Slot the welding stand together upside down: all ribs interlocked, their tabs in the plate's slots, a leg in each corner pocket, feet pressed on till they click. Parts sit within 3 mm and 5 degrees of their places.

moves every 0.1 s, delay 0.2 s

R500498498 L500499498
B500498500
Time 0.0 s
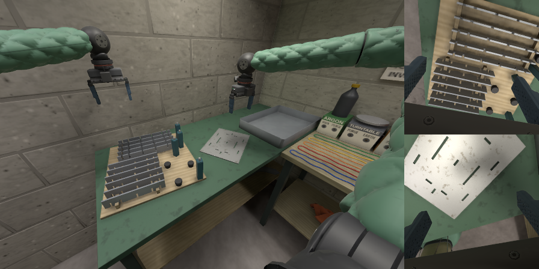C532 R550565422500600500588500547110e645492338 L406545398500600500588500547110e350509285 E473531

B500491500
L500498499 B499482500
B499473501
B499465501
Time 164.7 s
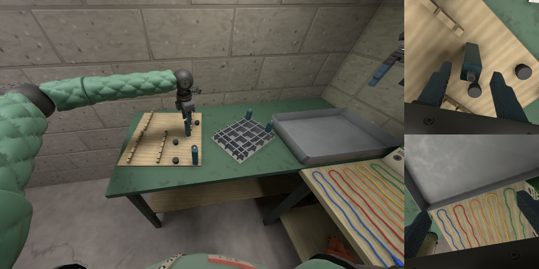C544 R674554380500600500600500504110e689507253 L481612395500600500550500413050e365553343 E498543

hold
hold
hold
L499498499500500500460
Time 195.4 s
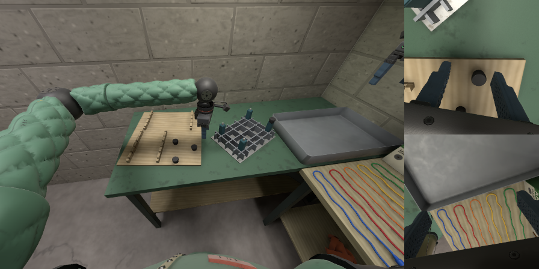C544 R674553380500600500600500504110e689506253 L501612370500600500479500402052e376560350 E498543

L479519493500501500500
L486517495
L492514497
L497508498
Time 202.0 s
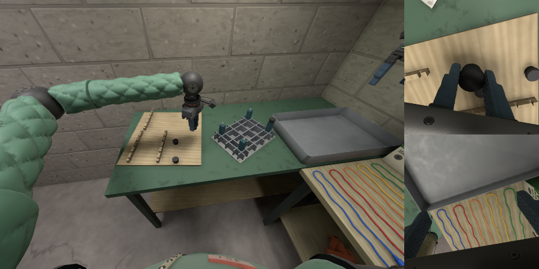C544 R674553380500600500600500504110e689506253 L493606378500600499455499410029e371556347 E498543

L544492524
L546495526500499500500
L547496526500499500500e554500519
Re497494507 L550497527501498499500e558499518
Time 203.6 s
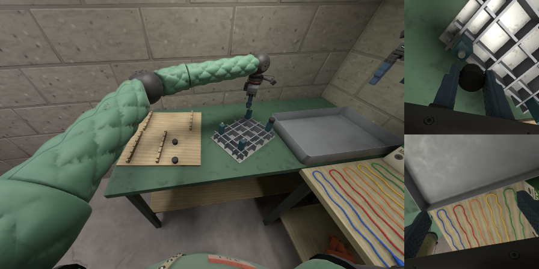C544 R673553379500600500600500504110e688505253 L566603420500600499462499408029e451551366 E498543

hold
hold
hold
L499503499500499500500
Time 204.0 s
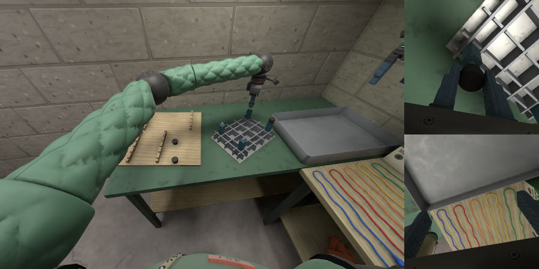C544 R673553379500600500600500504110e688505253 L569603422500600499462500408029e455551366 E498543

L499508499
L499509499
L499508499
L499508499
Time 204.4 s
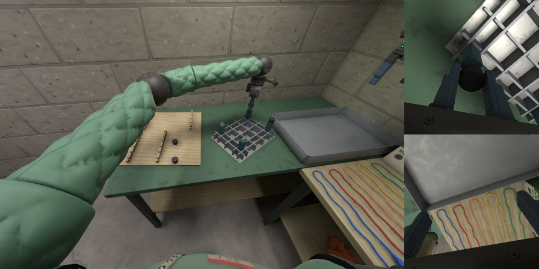C544 R673553379500600500600500504110e688505253 L569606422500600499463500407029e455553366 E498543

L499509499
L499509499
L499510499
L499514499
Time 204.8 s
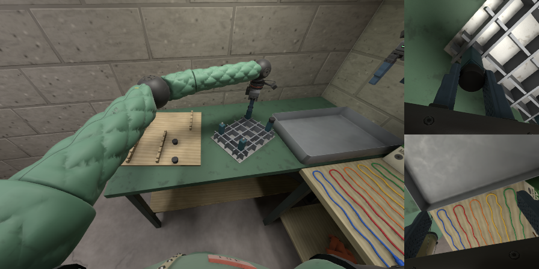C544 R673553379500600500600500504110e688505253 L570609422500600499462500407029e455555366 E498543

L499517499
L499517499
L499516499
L499511499e508505499
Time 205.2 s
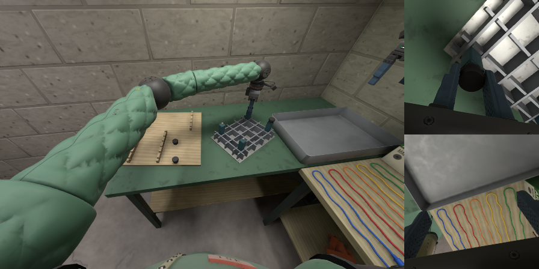C544 R673553380500600500600500504110e688505255 L570610423500600500462500407029e456556367 E498543

L499505499
L499499499
L499494499
L498493498
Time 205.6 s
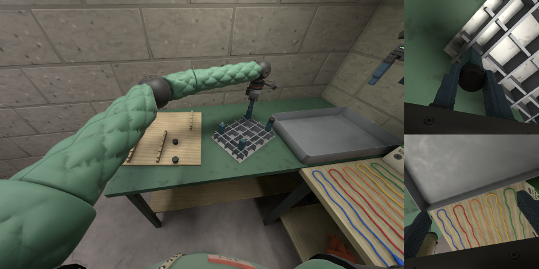C544 R673553380500600500600500504110e688505254 L570610423500600499463499407029e456555366 E498543

hold
hold
L499496498
hold
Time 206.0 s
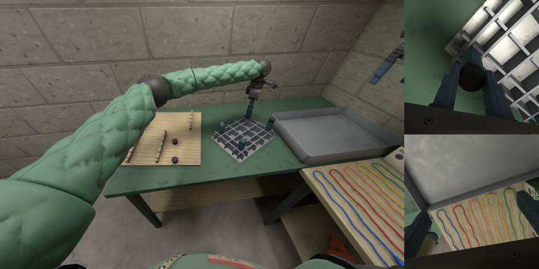C544 R673553379500600500600500504110e688505252 L569608422500600499462500407029e455554365 E498543

hold
L499500499
L499502499
L499503499
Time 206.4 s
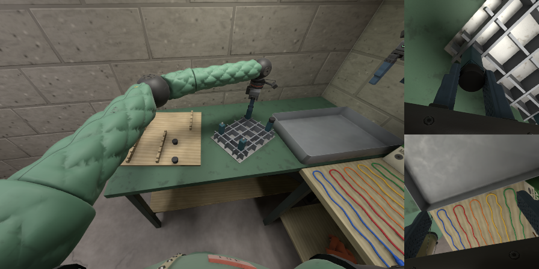C544 R673553379500600500600500504110e688505253 L570608422500600499462500407029e455554366 E498543

L499501499
hold
L499500499
hold
hold
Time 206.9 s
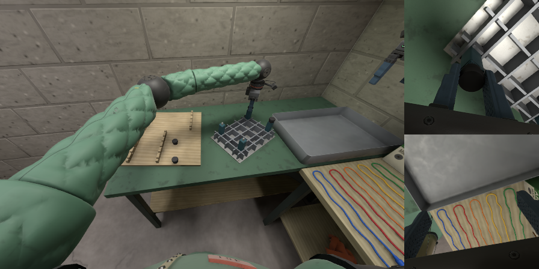C544 R673553379500600500600500504110e688505253 L570610422500600499462500407029e455555366 E498543

L499500499500500500523
hold
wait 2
L499493498
L499483498
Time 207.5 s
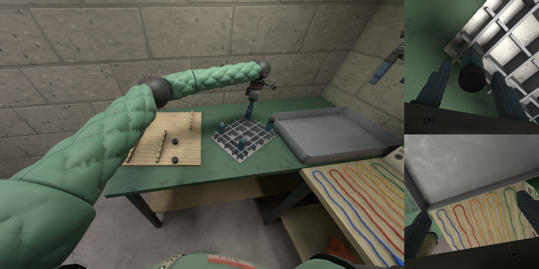C544 R673553379500600500600500504110e688505253 L570610422500600499463499407052e455555366 E498543

L498476498
L496475497
Re498497508 L491477496e501490500
L486480494
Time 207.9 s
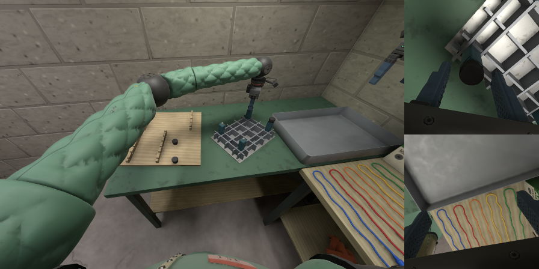C544 R673553379500600500600500504110e688505253 L570605422500600499462500407052e455553366 E498543

L481484492500501500500
L476489489
L471493488
L466496485
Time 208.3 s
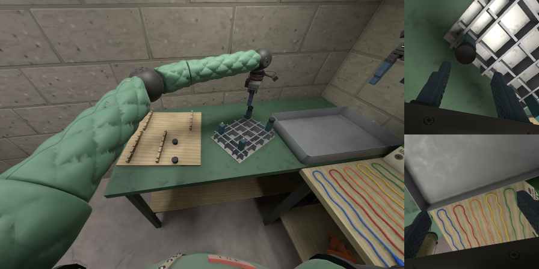C544 R673553379500600500600500504110e688505253 L565597420500600500462500407052e449548366 E498543

L461499483500501500500e465504500
L455502481e459505499
L451505479500502500500e455506497
L449509478e455509495
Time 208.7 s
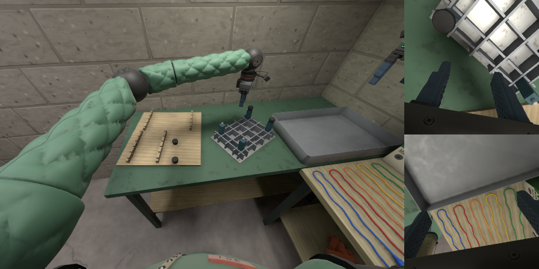C544 R673553379500600500600500504110e688506253 L549597413500600500461500408052e428549366 E498543

L447510478499502500500
L448512478
L448514478499502500500
L448514478e454512486
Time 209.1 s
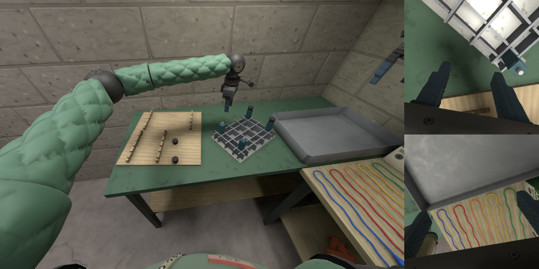C544 R673552379500600500600500504110e688505253 L532599406501600500459500409052e412550364 E498543

L448515478500502501500e457509485
L448515478e457508483
L449516478e455512480
L449514479500501500500e456512478
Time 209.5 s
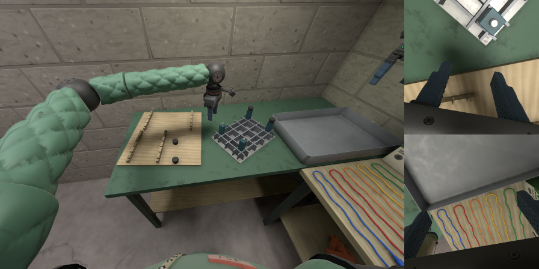C544 R674553379500600500600500504110e689506253 L511606397500600500457500410052e391555357 E498543

L449515478499502500500e456509476
L450516479499502500500
L452515480
L454515480500501500500
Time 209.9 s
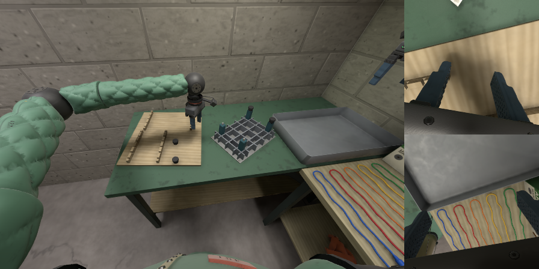C544 R674553379500600500600500504110e689506253 L490613388500600500455500411052e370558347 E498543

L461513483
L469511486
L477509490
L484507493
